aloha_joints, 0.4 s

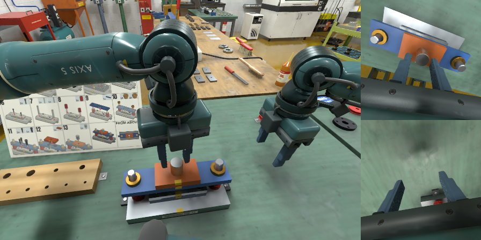R joints 88 70 -76 128 -84 100 -31, 345 -270 109, 0 0 -100, -100 0 0, 66. L joints 100 10 -80 110 -77 97 -72, 317 -30 156, 1 0 -100, 12 -99 0, 35. Torso joints 340. Base. Head -8 40. Camera 113 -12 428, 76 -11 -64, -14 -99 0
[1.745, 0.183, -1.405, 1.919, -1.349, 1.695, -1.259, 0.32, 1.527, 1.214, -1.326, 2.240, -1.458, 1.739, -0.542, 0.60, 0.340, 0.000, 0.000, 0.000, -0.140, 0.698]

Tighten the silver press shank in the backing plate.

[1.785, 0.397, -1.341, 2.061, -1.253, 1.747, -1.307, 0.32, 1.526, 1.215, -1.327, 2.241, -1.459, 1.738, -0.543, 0.60, 0.341, 0.000, 0.000, 0.000, -0.138, 0.699]
